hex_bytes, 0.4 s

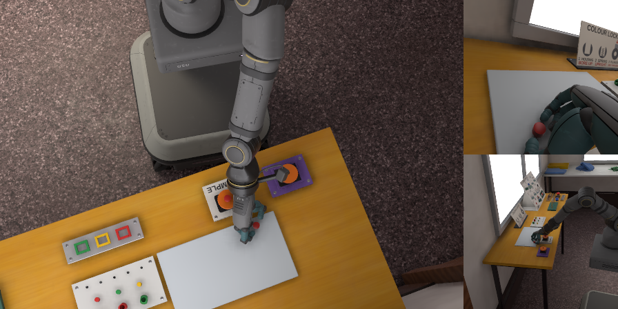R 72 1264 161, 39 90 -19, -44 0 -90, 17, tips 14 18 91, 14 58 92, 5 37 63. Camera 1269, 1 97 25, 100 -1 0

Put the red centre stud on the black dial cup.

800800800800800800DA17FC8117F280D7CF7F48098007CF
